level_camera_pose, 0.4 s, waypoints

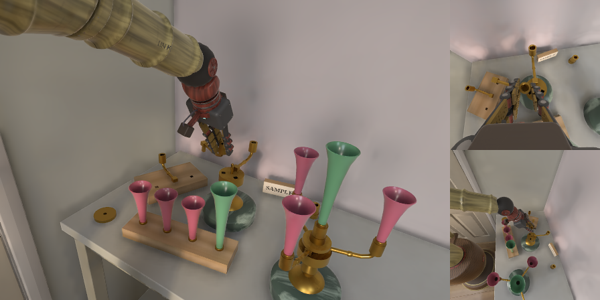R 18 362 703, 24 85 47, 82 7 -57, 24. Base. Camera 579, 3 47 88, 100 -7 0
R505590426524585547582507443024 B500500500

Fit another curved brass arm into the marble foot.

R519582406532586540576502435000
